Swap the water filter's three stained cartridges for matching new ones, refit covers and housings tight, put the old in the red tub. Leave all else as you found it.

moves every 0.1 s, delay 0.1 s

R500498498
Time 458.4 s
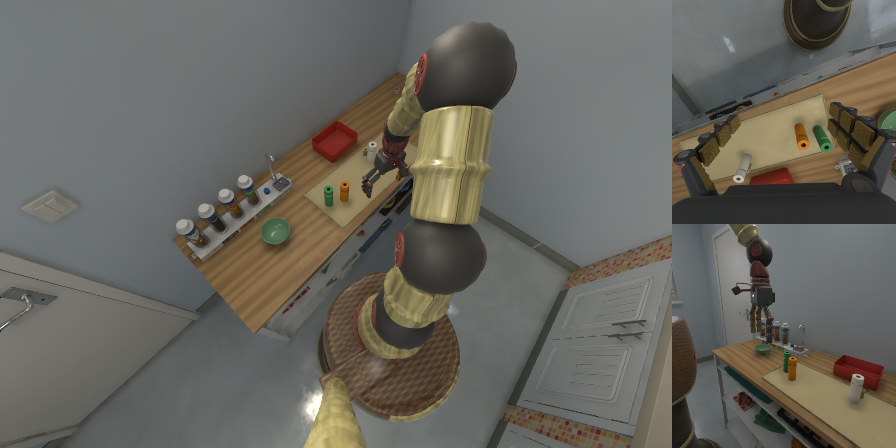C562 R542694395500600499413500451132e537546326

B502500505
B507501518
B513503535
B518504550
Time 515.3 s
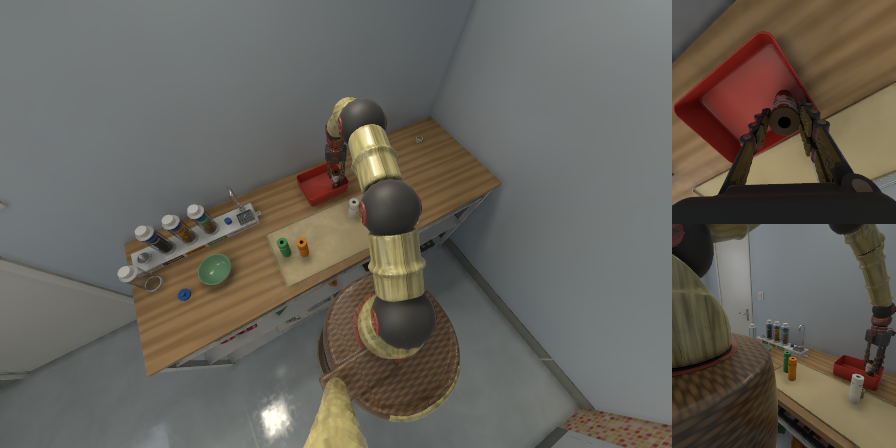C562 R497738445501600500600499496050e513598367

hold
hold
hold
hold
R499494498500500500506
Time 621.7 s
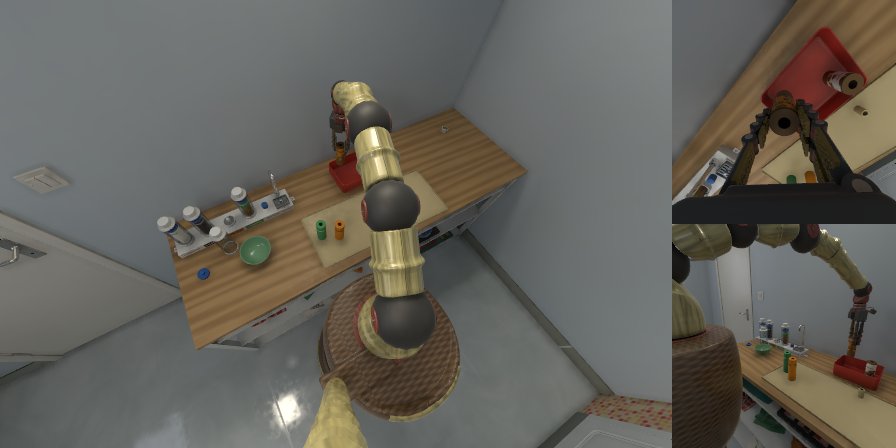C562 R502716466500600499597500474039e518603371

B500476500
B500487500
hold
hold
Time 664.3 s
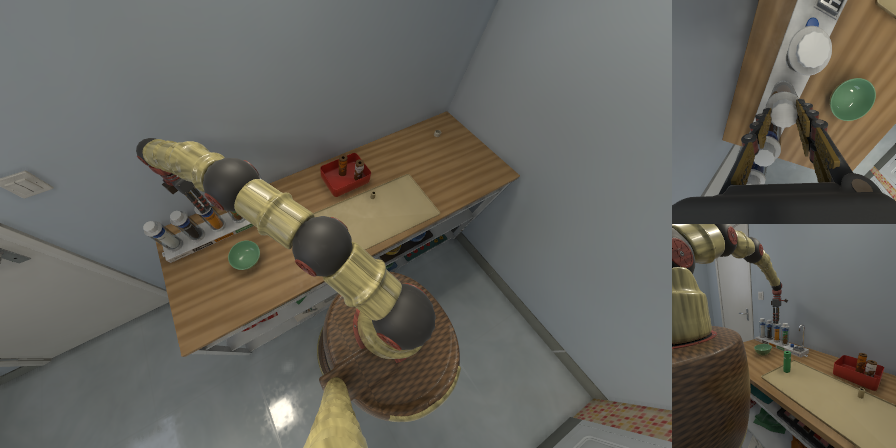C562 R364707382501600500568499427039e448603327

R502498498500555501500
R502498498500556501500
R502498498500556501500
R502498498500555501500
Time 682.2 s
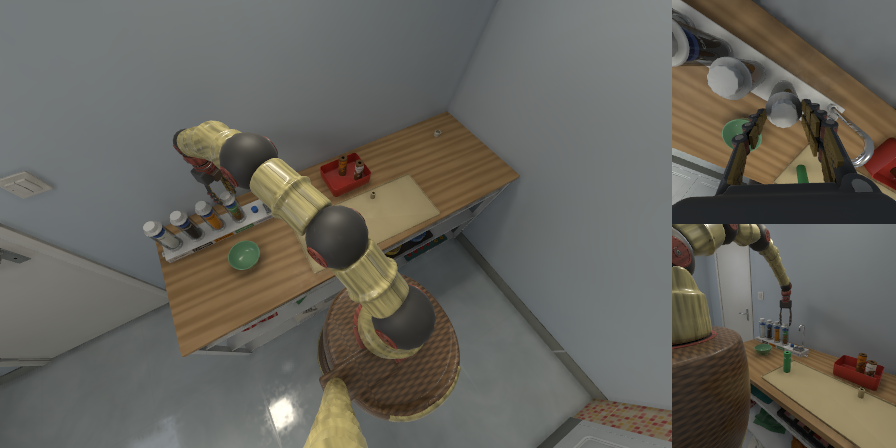C562 R385708394501600500545500590058e458592333

R502499499500500500460
R502499499500500500460
R502498499500500501460
hold
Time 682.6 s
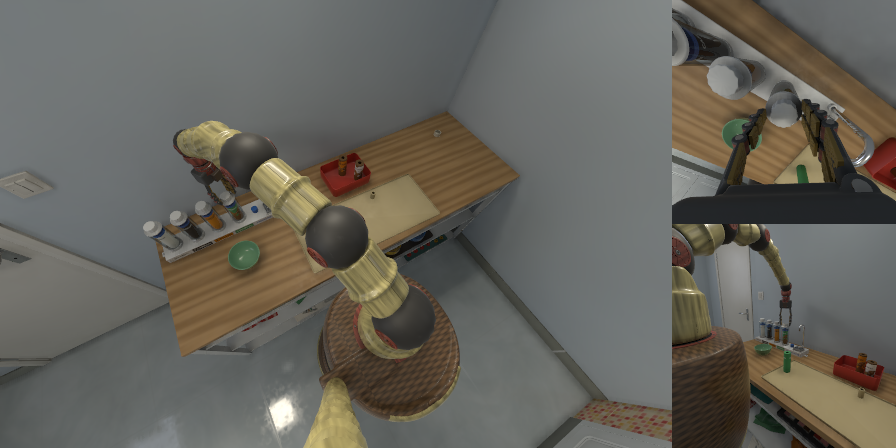C562 R385708394501600500545500590056e458592333

R502498499500500500460
R502498499500500500460
R502498500500500500490
R502498500501500500490
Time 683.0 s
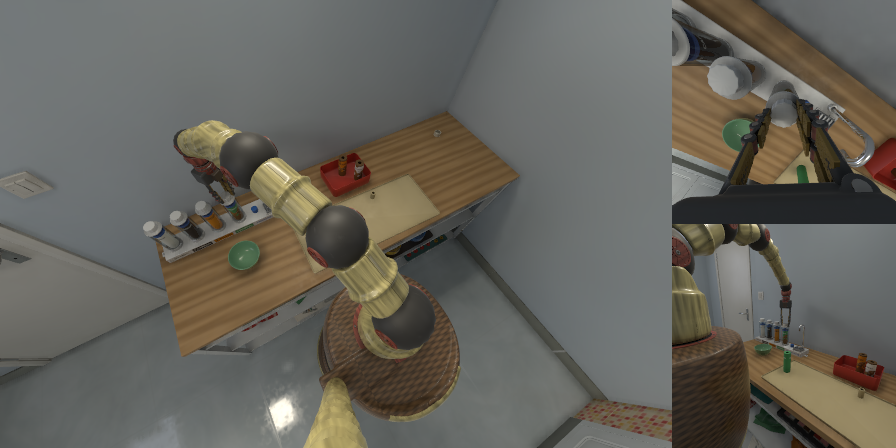C562 R385708394500600500545500589040e458592333

R502498500501500500490
hold
hold
hold
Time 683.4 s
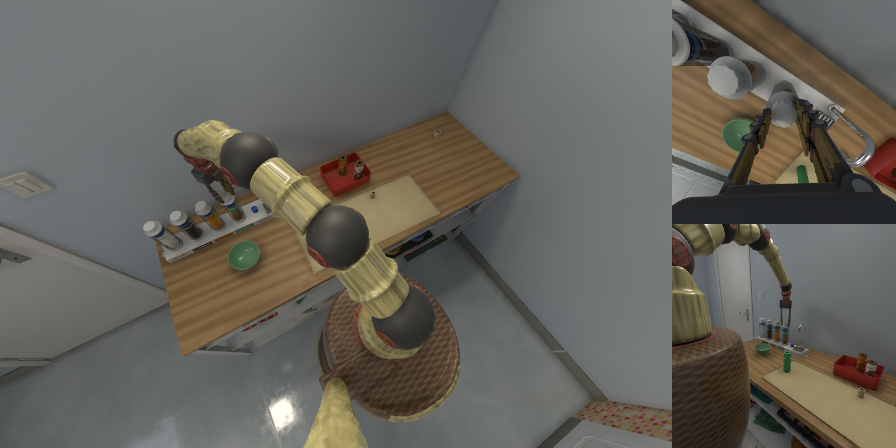C562 R385708394500600500545500589039e458592333

hold
hold
R501498499500477500500
R501498499501453500500
R501498499501444500500
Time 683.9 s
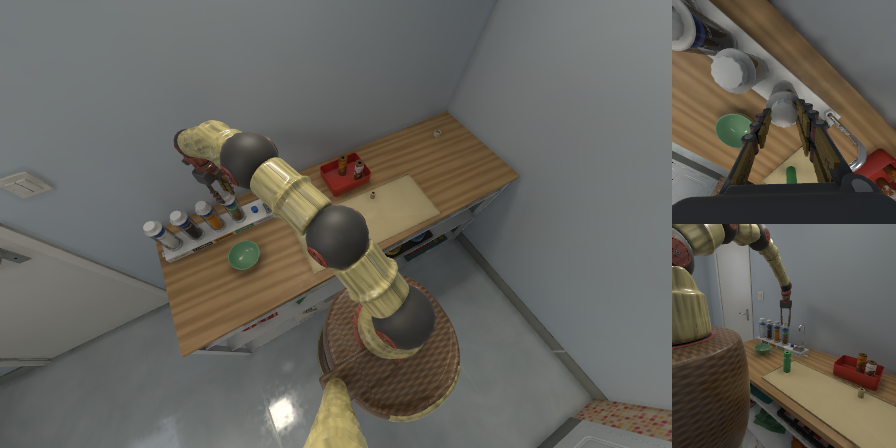C562 R385708394500600500513500599039e458592333

R501498499501444500500
R501498499501445500500
R501498499501445500500
R501498499501445500500
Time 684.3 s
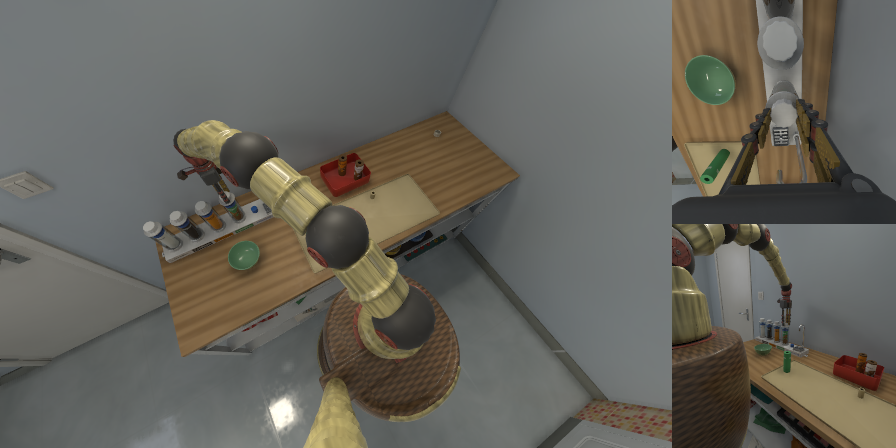C562 R385708394500600500435500576039e458592333

R502498499501445501500
R502498498500445501500
R502498498500445501500
R502498498500445501500
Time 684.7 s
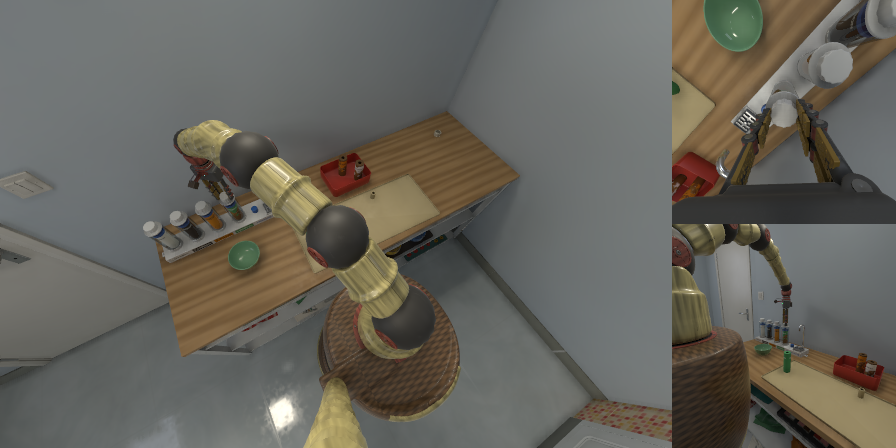C562 R385708394500600500400500503039e459591333

R502498498500445501500
R502498498500445501500
R502498498500445501500
R503498498500445500500
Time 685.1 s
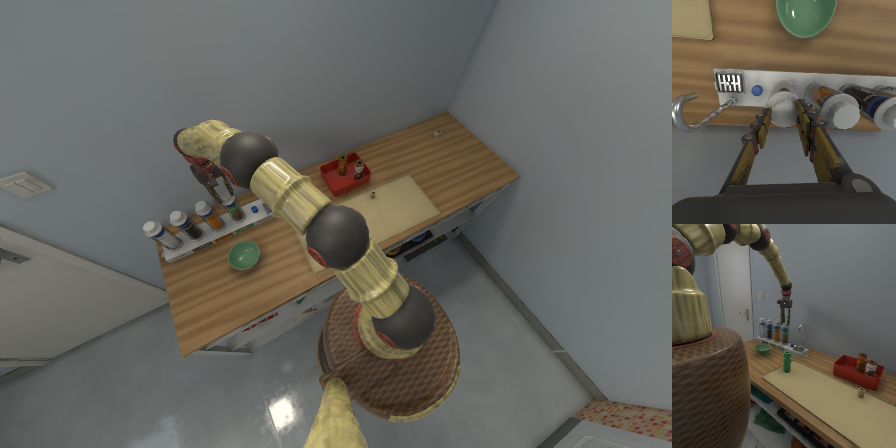C562 R385708394500600500431500428039e459591333

R503498498500445500500
R503498498500445500500
R503498498500445500500
R503498498500445500500
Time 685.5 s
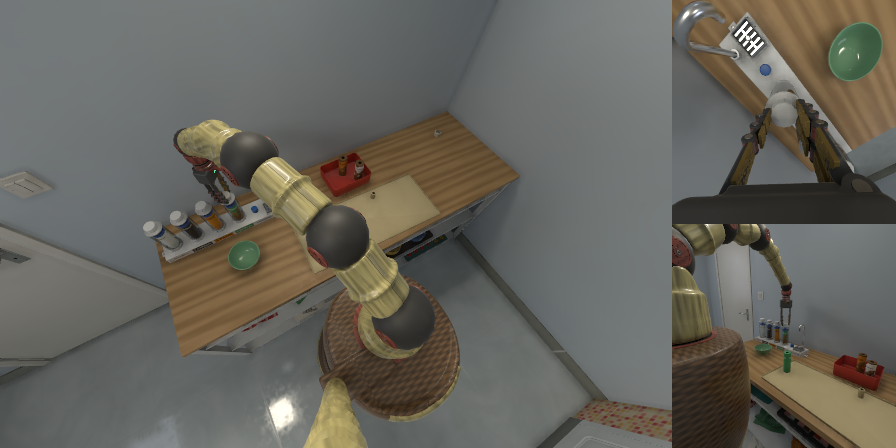C562 R385708394500600499507499400039e459591333

R503498499500445500500
R503498499500445500500
R503498499501445500500
R503498499501445500500
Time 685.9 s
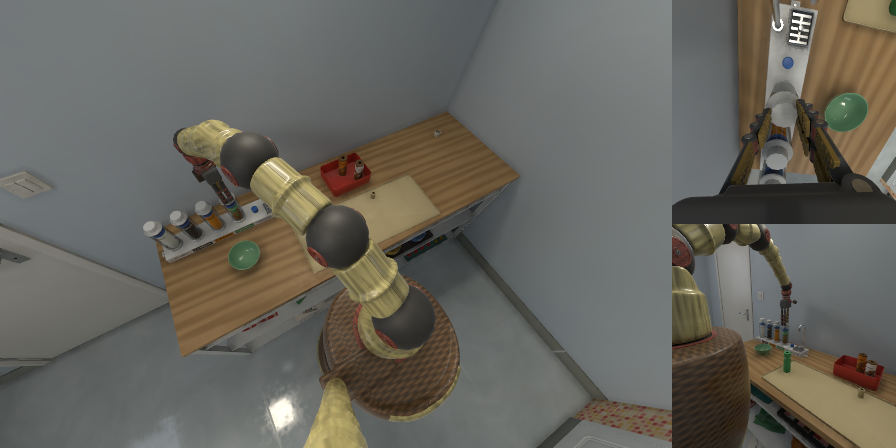C562 R385708394500600499578499438039e459592333

R503498499501445500500
R503498500501445500500
R503498500501445500500
R503498500501445500500
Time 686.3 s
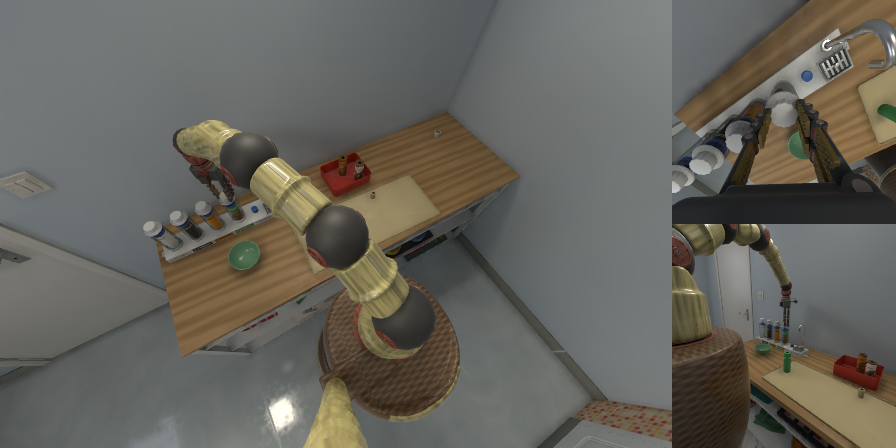C562 R385708394501600499599499516039e459592333

R502498500501449500512
R502498500501468500500
hold
R502498500501498500500
